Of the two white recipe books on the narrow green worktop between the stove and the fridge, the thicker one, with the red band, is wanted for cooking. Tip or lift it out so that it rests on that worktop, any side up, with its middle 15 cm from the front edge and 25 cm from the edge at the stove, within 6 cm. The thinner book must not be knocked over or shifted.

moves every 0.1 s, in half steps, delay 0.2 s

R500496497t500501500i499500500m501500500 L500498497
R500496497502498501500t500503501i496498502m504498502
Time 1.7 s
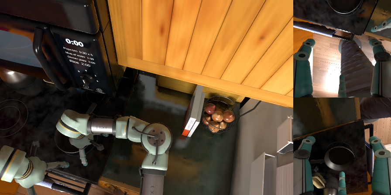C563 R441729313500600500413500452142t500418647i571541647m429541647e510666298 L411708277500600500587500548142t500582647i571459647m429459647e358661232

R502492501505494506500t500507502i491495503m509495503
R503484507508486516500t500503501i496498501m504498501
R504474512516476526500t500508502i490494503m510494503
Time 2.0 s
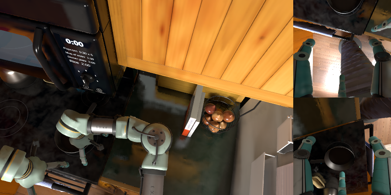C563 R441729313500600500413500451142t500419647i570540647m430540647e510666298 L411708277500600500587500548142t500582647i571459647m429459647e358661232

R504462515521466537500t500499499i502501499m498501499
R503450517528458544500t500507501i492495502m508495502
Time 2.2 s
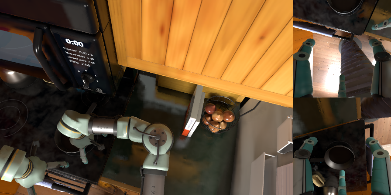C563 R441729314497600502414498449134t500423648i564537649m436537649e511666298 L411708277500600500587500548142t500582647i571459647m429459647e358661232

R503438517530454551500t500497498i505502497m495502497
R501428513532452555500t500505501i495497501m505497501
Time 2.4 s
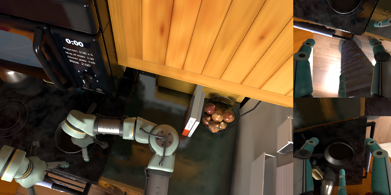C563 R441726315488599506419494442128t500426649i562536650m438536650e517667297 L411708277500600500587500548142t500582647i571459647m429459647e358661233

R500418507534454556500t500512501i486492501m514492501
R499410502534456559500t500503499i501501499m499501499
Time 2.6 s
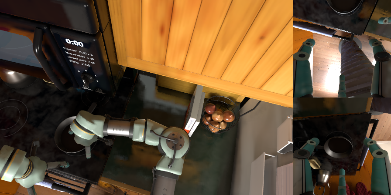C563 R441722317475596511427489432125t500428649i560535650m440535650e524668295 L411708277500600500587500548142t500582647i571459647m429459647e358661233

R502400497536458560500t500505499i497498500m503498500
R504392491536460560500t500493497i510506496m490506496
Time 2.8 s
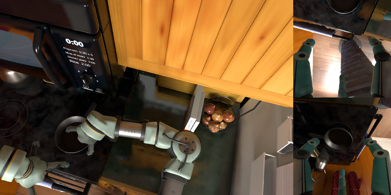C563 R440716318459590515439485422119t500431649i558533650m442533650e533671293 L411708277500600500587500548142t500582647i571459647m429459647e358661232

R508384486537462563500t500495499i506503497m494503497
R509380480537464563500t500496499i504503497m496503497
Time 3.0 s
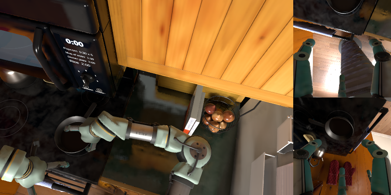C563 R440709319443581518451484414116t500433648i557533650m443533650e540673290 L411708277500600500587500548142t500582647i571459647m429459647e358661232

R515372476535466564500i501501499m499501499
R519366469536468567500t500502500i499499500m502499500
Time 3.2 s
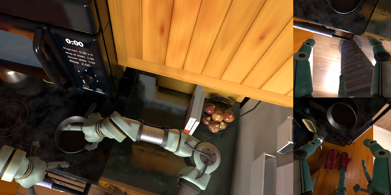C563 R440700318429568518463486408124t500430647i560535648m440535648e547675286 L411708277500600500587500548142t500582647i571459647m429459647e358661232

R526360467535472569500i499499500m501499500
R531356466534476570500
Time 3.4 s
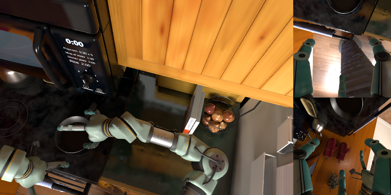C563 R440690316417554517474490404126t500429647i561536647m439536647e552678282 L411708277500600500587500548142t500582647i571459647m429459647e358661232

R537352465534482570500t500503501i497498501m503498501
R541350466532486572500t500509501i489494502m511494502
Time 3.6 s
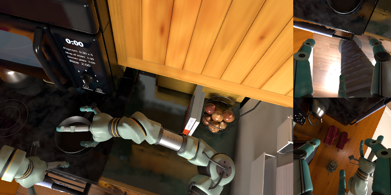C563 R442679314408536513484496401124t500430647i561535647m439535647e557680279 L411708277500600500587500548142t500582647i571459647m429459647e358661232

R544348465530492575500t500501500i497498500m503498500
R546348469526496577500t500509501i486492501m513492501
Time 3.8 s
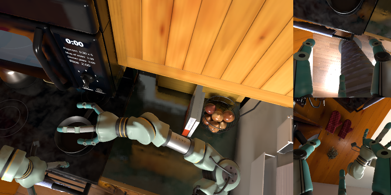C563 R444667311402517510490502401122t500431647i560535647m440535647e561681275 L411708277500600500587500548142t500582647i571459647m429459647e358661232

R547352475523504578500t500498499i503502499m497502499
R549358483519510577500t500505500i493496500m507496500
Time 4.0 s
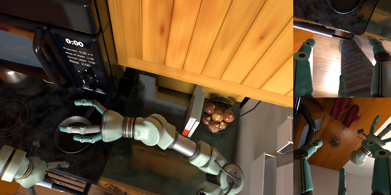C563 R448655309400497508492509401110t500436648i554531648m446531648e564683273 L411708277500600500587500548142t500582647i571459647m429459647e358661232

R550370491515518576500t500497499i505503499m495503499
R549382500509524577500t500499499i503502499m498501499
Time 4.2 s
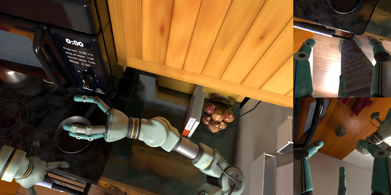C563 R452643306403476507490514402102t500438648i550529648m450529648e564687272 L411708277500600500587500548142t500582647i571459647m429459647e358661232

R550398509503532576500t500499499
R548414515498536575500t500502499i501501499
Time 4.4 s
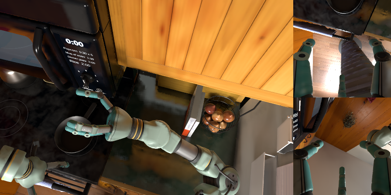C563 R456632306410457509483517403103t500438647i550529648m450529648e562693273 L411708277500600500587500548142t500582647i571459647m429459647e358661232

R548430519494542571500t500502500m500500499e372606549
R544446524490544569500t500503500 L499496494
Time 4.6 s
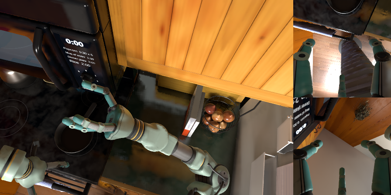C563 R460623307422440514472514405109t500437647i554531647m447531647e556701276 L411708277500600500587500548142t500582647i571459647m429459647e358661232

R543462526487548564500t500503500i498498500m502499500
R545478527483550562500t500508501i491494501m509495501
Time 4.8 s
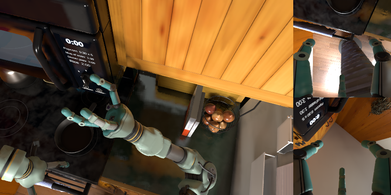C563 R464616309437426522460507409108t500438646i554531647m446531647e548709280 L411708277500600500587500548142t500582647i571459647m429459647e358661232

R547494524482552561500t500503501i495497501m506497501
R549508520480554559500t500511500i484491499m517490499
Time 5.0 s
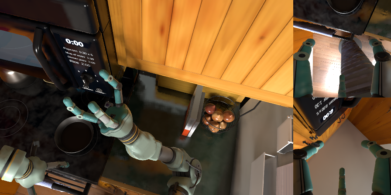C563 R468613311454417531449496414106t500440646i553531647m447531646e537716284 L411708277500600500587500548142t500582647i571459647m429459647e358661232

R552524517477556557500t500497500i499500500m501499500
R554536514475558553500t500495499i502502499m497502499
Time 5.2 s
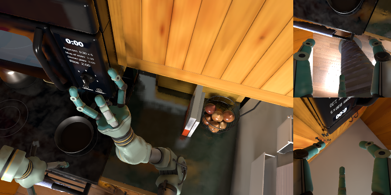C563 R472611314473413540439483422095t500444647i548527647m452528647e524722286 L411708277500600500587500548142t500582647i571459647m429459647e358661232

R556552510470558550500t500496500
R559564510468558546500t500502500i503501500m497502500e353538462
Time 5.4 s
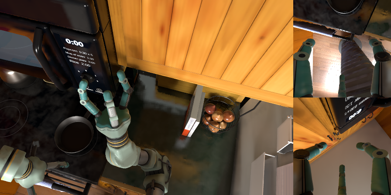C563 R477613316493412548432469433082t500448647i542524647m459523647e510728287 L411708277500600500587500548142t500582647i571459647m429459647e358661232

R563578508463558542500e375532458
R567588509456556538500t500501500i499499500m501499500
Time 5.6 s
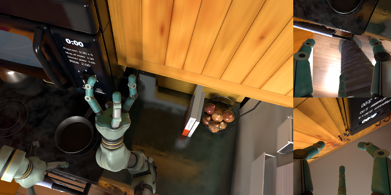C563 R482617318512417554428455447094t500442647i547527647m454527646e497732285 L411708277500600500587500548142t500582647i571459647m429459647e358660232

R572598512448552532500t500502500i496498500m504498500
R577606515441546524500t500508499i489494499m511494499
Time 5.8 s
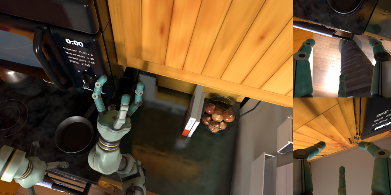C563 R487623319530424558427442463094t500445647i548527647m453527647e487734282 L411708277500600500587500548142t500582647i571459647m429459647e358660232

R580610522432538516500t500504500i495497500m505497500
R584612527428528508500t500513499i485492498m515491498
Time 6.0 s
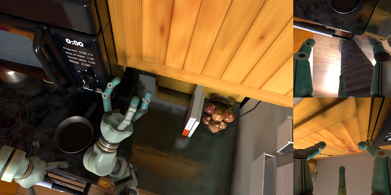C563 R493631320546436561429432482092t500445647i547527647m454527647e479736279 L411708277500600500587500548142t500582647i571459647m429459647e358660232

R586610534423518502500t500499500i503502500m496502500e491508489
R585606536421508498500t500501500i502501500m497501500e503502500
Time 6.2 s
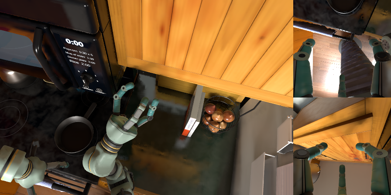C563 R500640322556449565432427502079t500450646i540523646m460523646e475738276 L411708277500600500587500548142t500582647i571459647m429459647e358660232

R584604537420498495500t500496500i507504501m493504501
R579602537420490492500t500500501i502501500m498501500
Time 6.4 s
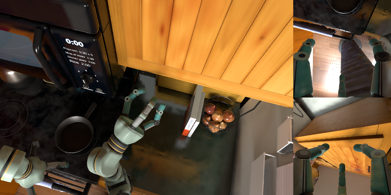C563 R507649325561464570434428521068t500455646i535521646m465520646e474739275 L411708277500600500587500548142t500582647i571459647m429459647e358660232

R576598532423482492500t500499500
R572596526424476490500t500501500m501500500
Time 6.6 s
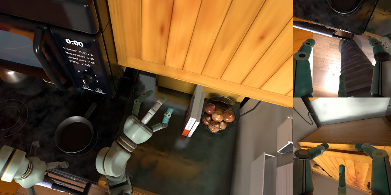C563 R514658328562479576433435537078t500452647i540523646m459523646e475739275 L411708277500600500587500548142t500582647i571459647m429459647e358660232

R569594520426472490500t500503499i496498500m504498500
R567592516426468490500t500507499i491495499m509495499
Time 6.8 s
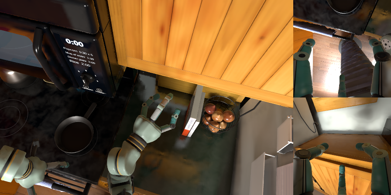C563 R520667332559495581430446547079t500452647i541524646m459524646e475738276 L411708277500600500587500548142t500582647i571459647m429459647e358660232

R566590507428466491500t500504500i496497500m504497500
R563588501428462491500t500500501i500500501m500500501
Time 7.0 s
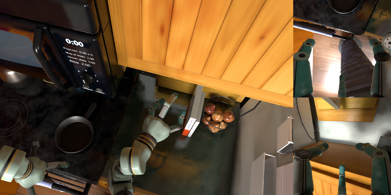C563 R525675334553511584426458552078t500453647i541523646m460523646e476736278 L411708277500600500587500548142t500582647i571459647m429459647e358660232

R562586492430460492500t500499501i502501501m498501501
R562582485431458493500t500501500
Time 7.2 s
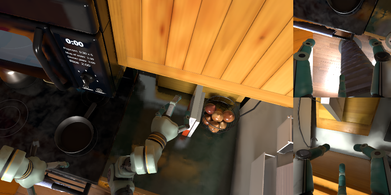C563 R531683335546526585420470552067t500457646i535520646m465520646e476732282 L411708277500600500587500548142t500582647i571459647m429459647e358660232

R558574477437460495500
R550560474446464496500t500501500e517418542
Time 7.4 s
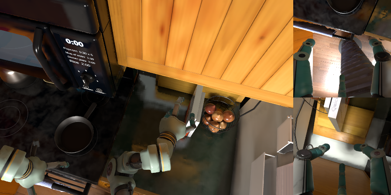C563 R535691335538541583414482548070t500456647i537521647m463521647e477726285 L411708277500600500587500548142t500582647i571459647m429459647e358660232

R539544476458472497500e515434530
R525528481470480498500e508452520
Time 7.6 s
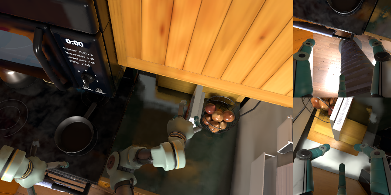C563 R540698334530555578409491541070t500457647i537521647m463521647e478718290 L411708277500600500587500548142t500582647i571459647m429459647e358660232

R515516486481488499500e505472511
hold
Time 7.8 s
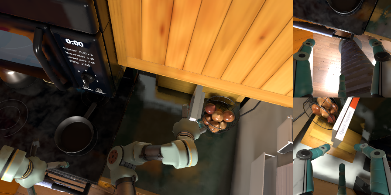C563 R543703332523565573406497533069t500457647i537521647m463521647e479712293 L411708277500600500587500548142t500582647i571459647m429459647e358661232

hold
hold
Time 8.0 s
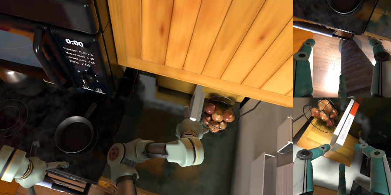C563 R545705331520569569404499529070t500457647i537521647m463521647e480708294 L411708277500600500587500548142t500582647i571459647m429459647e358660232

hold
hold
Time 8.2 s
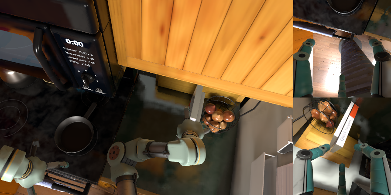C563 R545705330520570568404500528070t500457647i537521647m463521647e480707294 L411708277500600500587500548142t500582647i571459647m429459647e358660232

hold
R499494494
R499492494
hold
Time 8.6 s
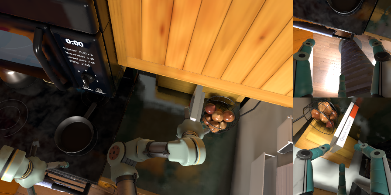C563 R545705330520570568404500528070t500457647i537521647m463521647e480707294 L411708277500600500587500548142t500582647i571459647m429459647e358660232

R499494494
hold
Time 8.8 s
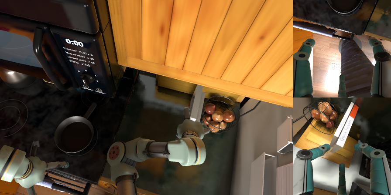C563 R545705330520570568404500528070t500457647i537521647m463521647e480707294 L411708277500600500587500548142t500582647i571459647m429459647e358660232

hold
R502498504t500502499i497499499m503499499
R505500513t500506498i492496498m508496498
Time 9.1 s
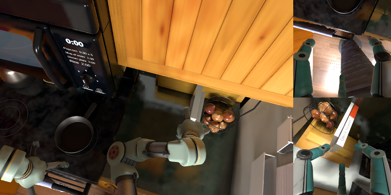C563 R545705330520570568404500528070t500457647i537521647m463521647e480707294 L411708277500600500587500548142t500582647i571459647m429459647e358660232

R513506534t500504499i495497499m505497499
R520512551t500510499i489493498m511493498
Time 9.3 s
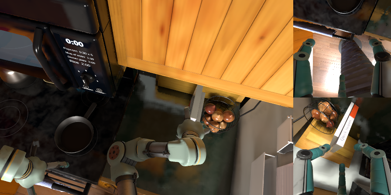C563 R545705331520570568404500528067t500458646i536521646m464521646e480707294 L411708277500600500587500548142t500582647i571459647m429459647e358660232

R525522569t500501501i499499501m501499501e543544491
R527528576500498500500t500505500i493496499m507496499
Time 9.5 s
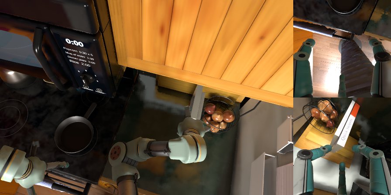C563 R546706333520571568404500528058t500462645i531518645m469518645e481708294 L411708277500600500587500548142t500582647i571459647m429459647e358660232

R525532579t500497501i505503501m495503501
R523532575t500499501i503502501m497502501
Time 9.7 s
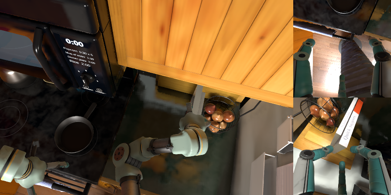C563 R549707339520571568404500528050t500465646i528516646m472516646e485711294 L411708277500600500587500548142t500582647i571459647m429459647e358660232

R518530564
R515526552i500500501m500500501
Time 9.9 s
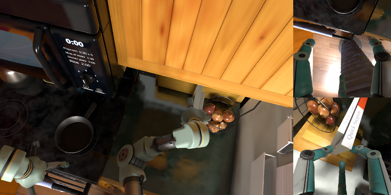C563 R551710346519571568404500527051t500465646i528516646m472516646e488714293 L411708277500600500587500548142t500582647i571459647m429459647e358660232

R511518537t500504499i494497499m506497499
R507512525501500498500t500501500i499500500m501500500
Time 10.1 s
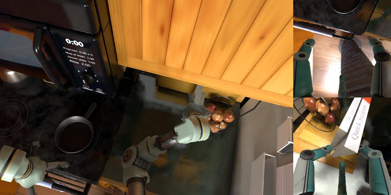C563 R552713351519571568404500527055t500464647i531518646m469518646e492717292 L411708277500600500587500548142t500582647i571459647m429459647e358660232

R500504514t500501500
R493502507499500494500t500501500i501501500m499501500
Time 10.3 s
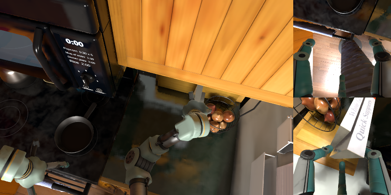C563 R553715354519571568404500527050t500466646i528516646m472516646e495719292 L411708277500600500587500548142t500582647i571459647m429459647e358660232

R483500503499500492500t500501500
R476500503498500489500
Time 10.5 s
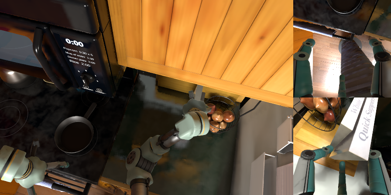C563 R553716356519571568404500527052t500466647i529517646m471517646e496720291 L411708277500600500587500548142t500582647i571459647m429459647e358660232

R473504503498500489500t500505499i494496499m506496499
R473508503498500489500t500511497i487492496m513492496
